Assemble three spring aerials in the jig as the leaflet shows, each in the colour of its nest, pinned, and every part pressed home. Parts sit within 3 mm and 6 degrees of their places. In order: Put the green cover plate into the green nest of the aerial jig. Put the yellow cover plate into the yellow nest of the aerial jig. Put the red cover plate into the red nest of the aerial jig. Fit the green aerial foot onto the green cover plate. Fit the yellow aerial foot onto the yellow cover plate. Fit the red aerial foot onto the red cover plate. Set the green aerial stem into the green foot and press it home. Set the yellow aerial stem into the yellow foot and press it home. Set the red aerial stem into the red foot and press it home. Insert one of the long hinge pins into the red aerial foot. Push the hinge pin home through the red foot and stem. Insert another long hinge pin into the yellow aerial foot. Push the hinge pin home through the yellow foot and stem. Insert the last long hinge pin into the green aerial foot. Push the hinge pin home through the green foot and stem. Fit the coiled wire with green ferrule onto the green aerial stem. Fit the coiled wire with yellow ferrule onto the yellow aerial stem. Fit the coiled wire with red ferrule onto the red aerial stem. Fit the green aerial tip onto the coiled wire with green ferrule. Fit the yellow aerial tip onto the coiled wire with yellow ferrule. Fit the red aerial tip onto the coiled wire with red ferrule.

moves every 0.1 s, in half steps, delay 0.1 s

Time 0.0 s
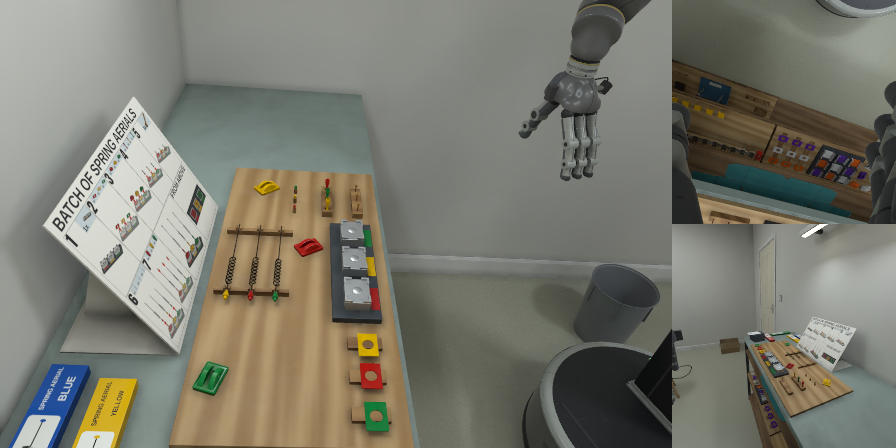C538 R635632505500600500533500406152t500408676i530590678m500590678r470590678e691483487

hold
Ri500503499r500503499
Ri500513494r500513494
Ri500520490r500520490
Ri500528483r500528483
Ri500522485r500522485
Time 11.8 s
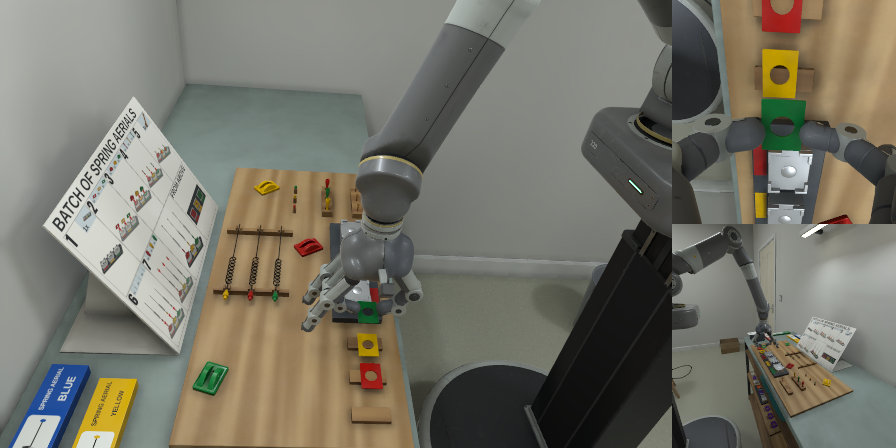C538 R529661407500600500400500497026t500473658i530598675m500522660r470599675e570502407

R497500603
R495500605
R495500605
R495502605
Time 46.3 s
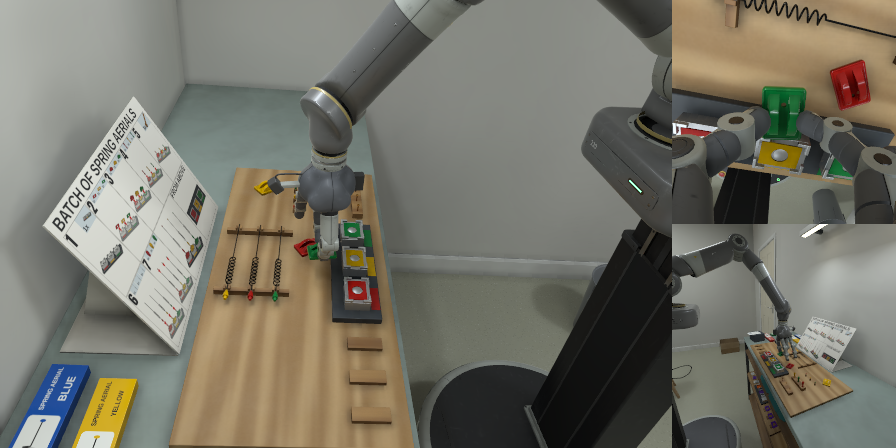C538 R511656442500600500494500600020t500477676i530601673m500520677r470601673e564511407

R522500536502566500500
R522500536502566500500
R522498534502566500500
R524498534500566500500
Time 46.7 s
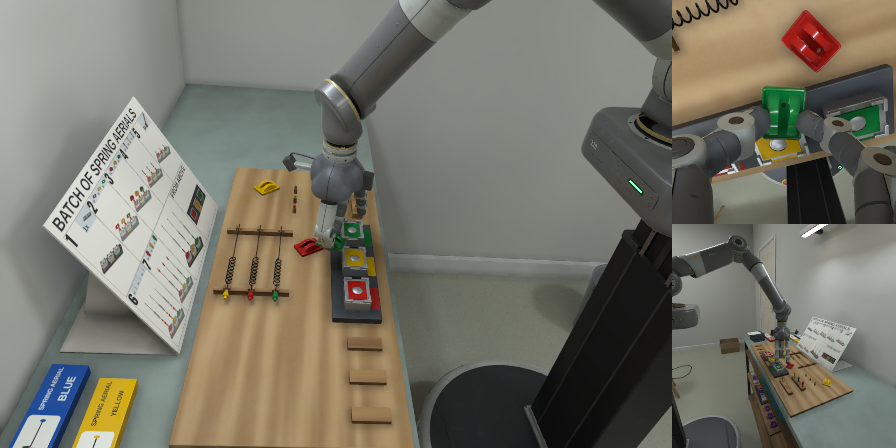C538 R516656450501600501544499590020t500477676i530601673m500520677r470601673e564513404

R524500534500566500500
R524500536502566500500
R522500536502566500500
R522498534500566500500
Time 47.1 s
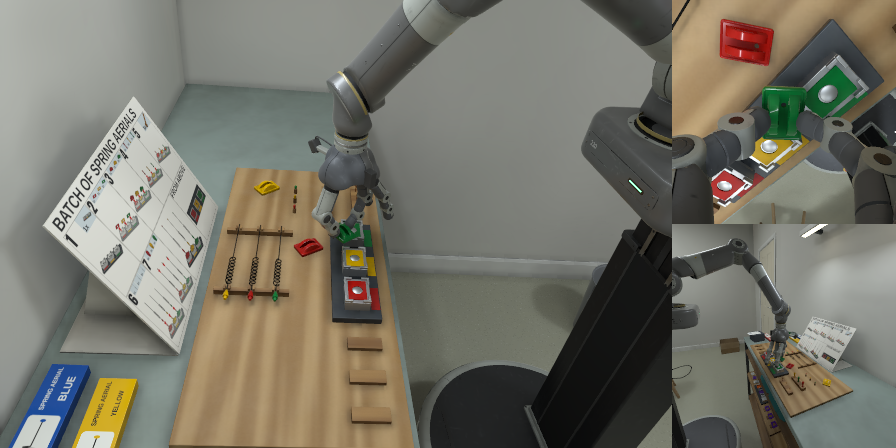C538 R521656457501600501583498556020t500477676i530601673m500520677r470601673e563516403

R522498534500564498500
R522500534500560498500
R517500526500550500500
R514498521502536500500
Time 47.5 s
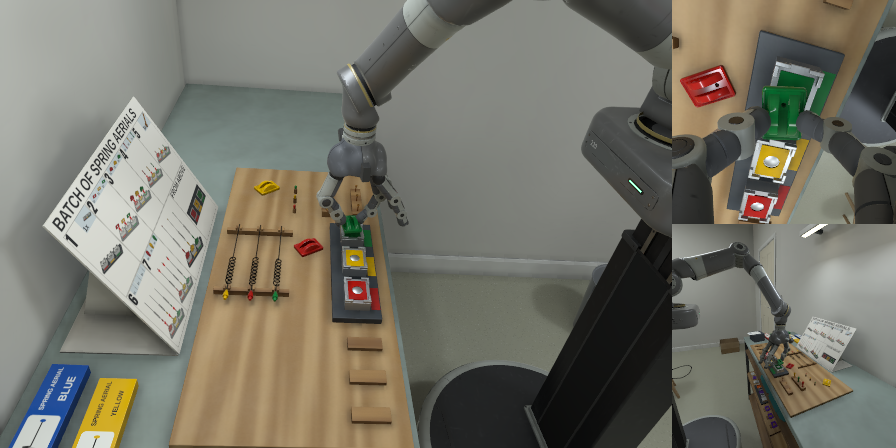C538 R525656464502600500599498514020t500477676i530601673m500520677r470601673e561519403

R507500511502518500500
R502500504500506500500
R500500500
hold
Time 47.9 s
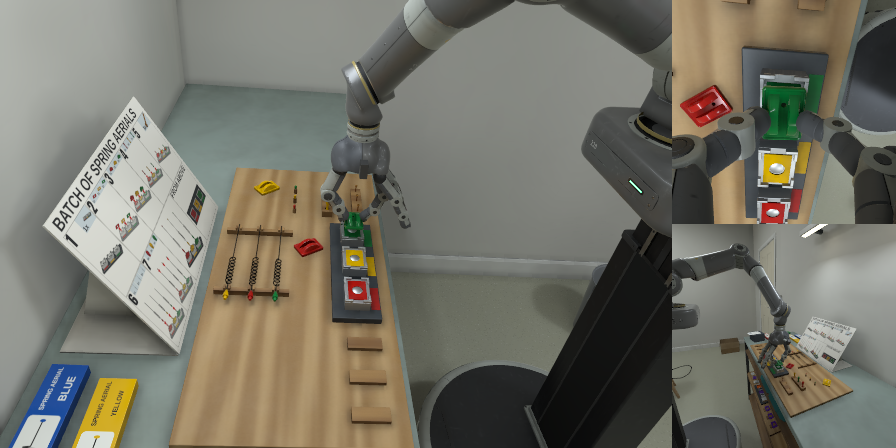C538 R526656466502600500600498505020t500477676i530601673m500520677r470601673e561520403

hold
R500512498502500500500
R502522498502500502500
R502522498
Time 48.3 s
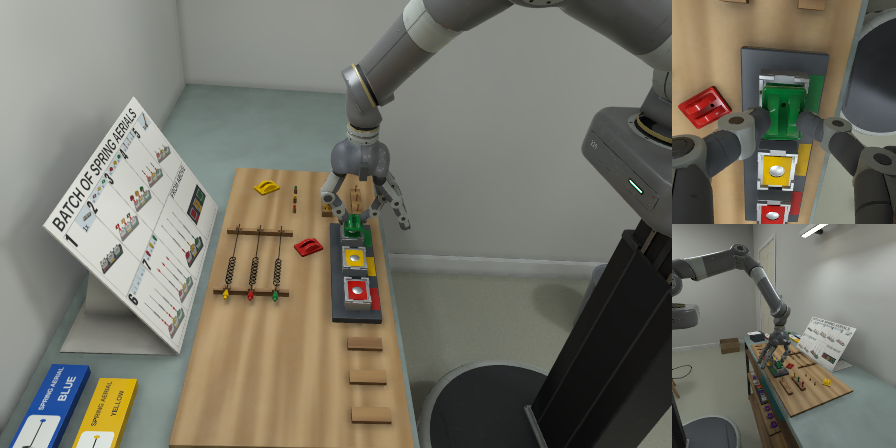C538 R526658465501600501600498505020t500477676i530601673m500520677r470601673e560521402

R502516500
R500512500
R500508500
R500504500
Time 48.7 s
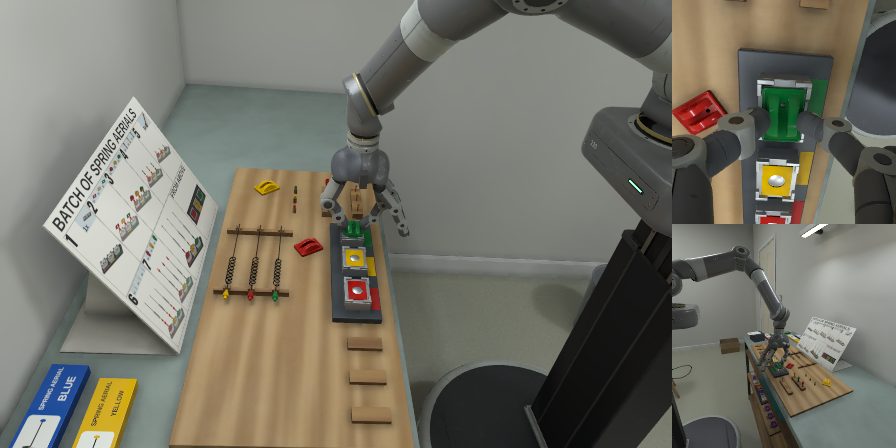C538 R526661465501600501600499505021t500476676i530601673m500520677r470601673e559523402

Rt500505499i500499501m500495499r500499501
hold
hold
R502510498t500508497i500501499m500489496r500500499
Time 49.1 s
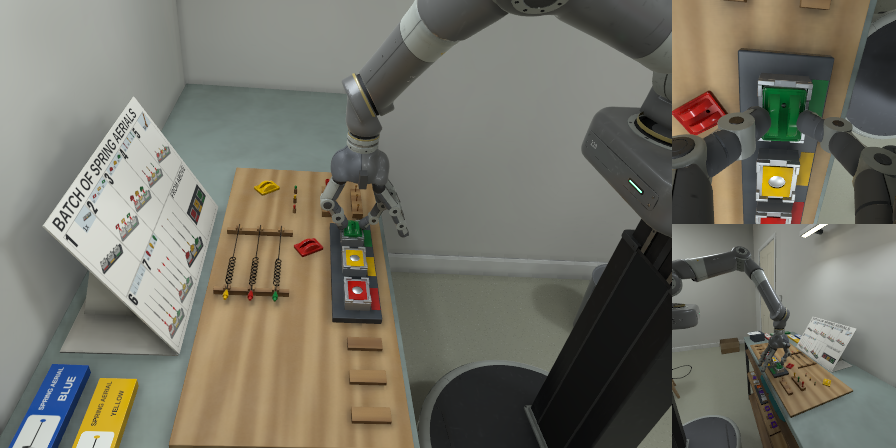C538 R526661465501600501600499505021t500477676i530600674m500521678r470601674e559523402

R502516498t500513495i500500499m500482493r500500499
R500520500i500498500m500481493r500498500
R500524500i500496502r500496502
Ri500496502
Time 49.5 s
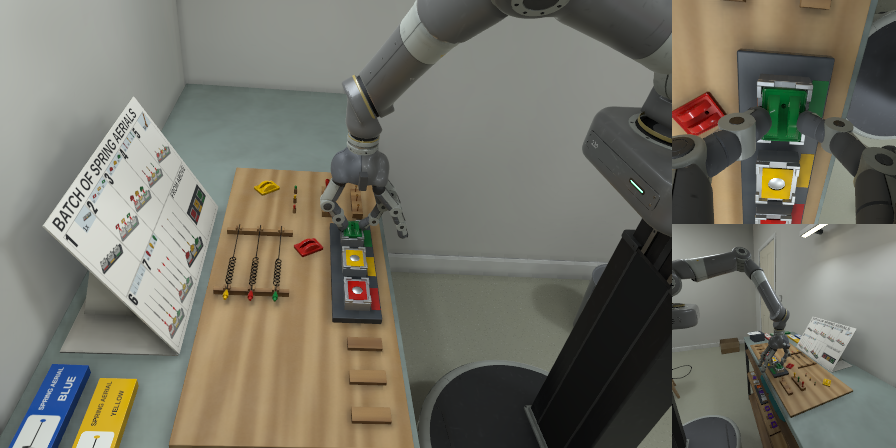C538 R526662465501600501600499505020t500477675i530599674m500521676r470599674e559524403

Rr500497502
hold
hold
R500512498t500507498m500490497
R500504498t500500501m500499500r500501500
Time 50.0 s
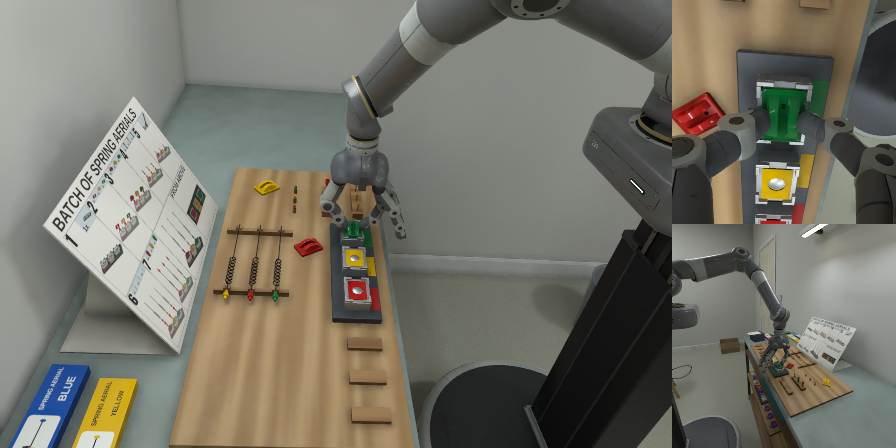C538 R526662465502600501600498505020t500477675i530596675m500521676r470596676e559524402

R502502500t500498500m500501500
R500500500t500497500m500503500
R496480502500492500500
R491460509500482500500t500498500e510476499
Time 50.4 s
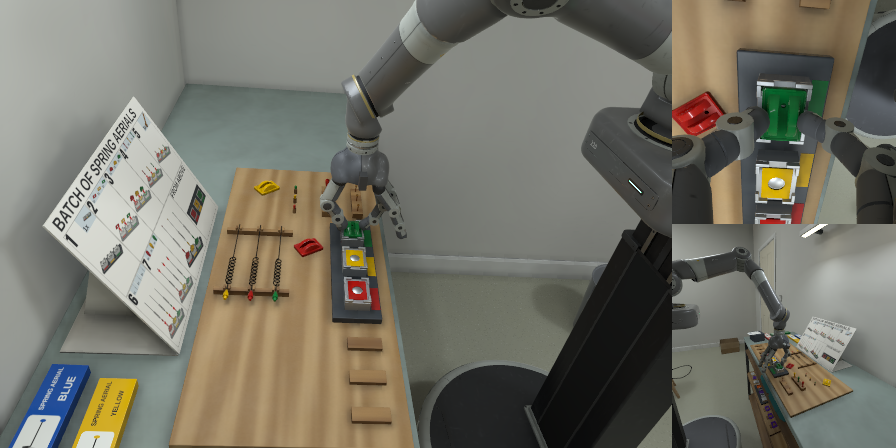C538 R526661465501600501600499506024t500475675i530596675m500522677r470597676e560522403

R480466520500462500500t500497500i500510495r500509495e504478518
R471486529500444500500i500519489m500502501r500515491
R466496536500436500500i500520488m500503501r500516490
R466498536500434498500t500498500i500517488r500516489
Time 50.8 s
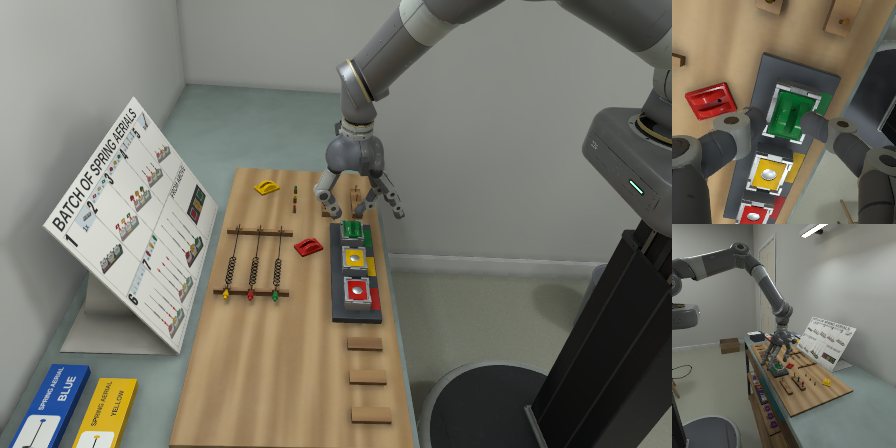C538 R521655470501600502593498538029t500472675i530609669m500524677r470607670e559519409

R467496534500434500500i500511491m500502501r500514490
R465496534500436500500i500507494r500510492
R465498534500436500500i500504496r500506495
R467500534500436500500
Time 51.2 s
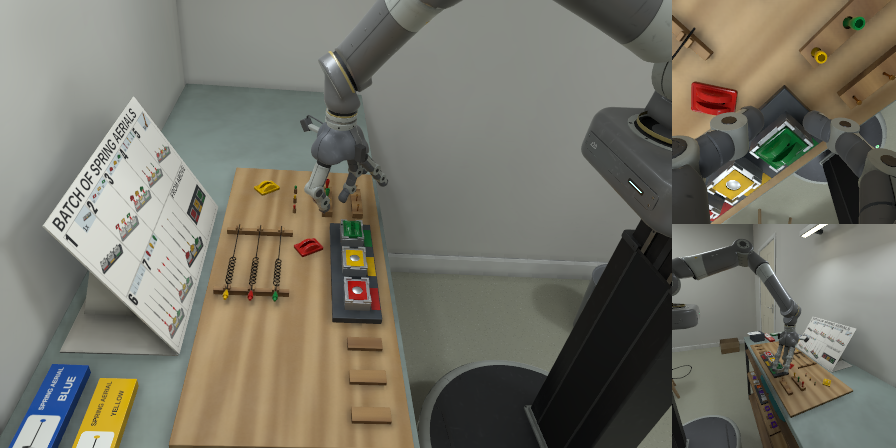C538 R513655478501600502562498578033t500471676i530623658m500527678r470622659e557519420

R467498534500436500500i500502499
R465498534500436500500
R465500534500434502500
R465500534500434502500
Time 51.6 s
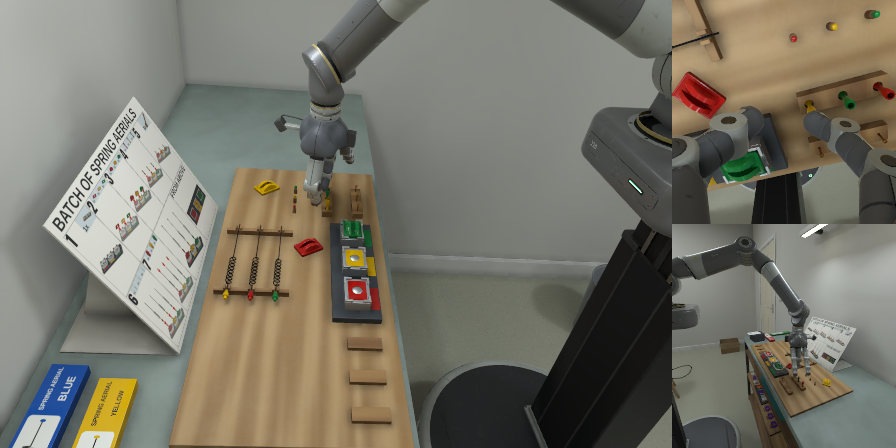C538 R505655485500600502517498598033t500471676i530626656m500527678r470625657e556519432

R468500536500436500500
R467500534502436500500
R467500534502436502500
R465500534500434502500
